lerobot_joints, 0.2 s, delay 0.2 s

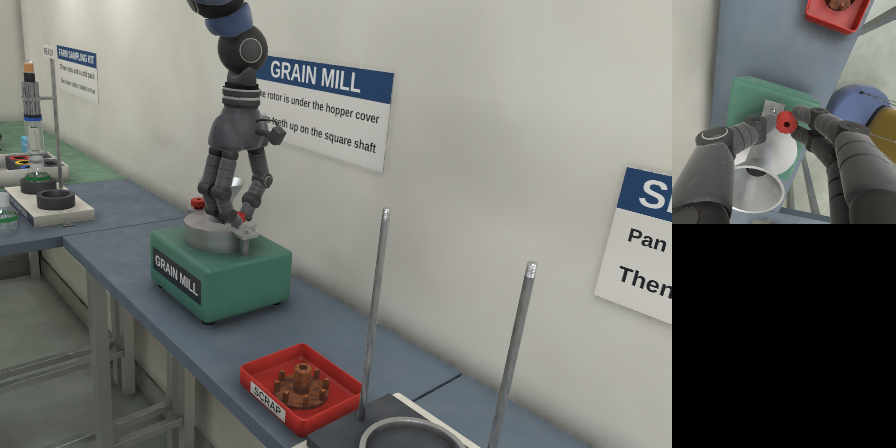R joints 129 23 -125 106 -63 28 -26, 744 -93 194, 1 0 -100, -97 -26 -1, 18, tips 0 -20 176, 15 20 177, -15 20 178. Torso joints 554. Base. Camera 280 -866 482, 63 71 -31, 76 -64 9
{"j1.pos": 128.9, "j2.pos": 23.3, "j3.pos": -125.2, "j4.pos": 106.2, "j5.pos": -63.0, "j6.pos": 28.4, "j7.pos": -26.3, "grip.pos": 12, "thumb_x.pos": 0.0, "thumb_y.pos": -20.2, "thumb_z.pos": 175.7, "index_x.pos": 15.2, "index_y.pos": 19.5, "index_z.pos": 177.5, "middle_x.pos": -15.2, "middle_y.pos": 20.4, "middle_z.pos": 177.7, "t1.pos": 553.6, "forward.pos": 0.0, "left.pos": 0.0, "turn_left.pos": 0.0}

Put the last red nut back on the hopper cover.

{"j1.pos": 129.2, "j2.pos": 21.7, "j3.pos": -127.1, "j4.pos": 103.7, "j5.pos": -61.3, "j6.pos": 29.4, "j7.pos": -43.6, "grip.pos": 2, "thumb_x.pos": 0.0, "thumb_y.pos": -3.1, "thumb_z.pos": 168.7, "index_x.pos": 15.2, "index_y.pos": 5.9, "index_z.pos": 172.8, "middle_x.pos": -15.2, "middle_y.pos": 5.1, "middle_z.pos": 171.8, "t1.pos": 553.7, "forward.pos": -0.1, "left.pos": -0.1, "turn_left.pos": 0.0}
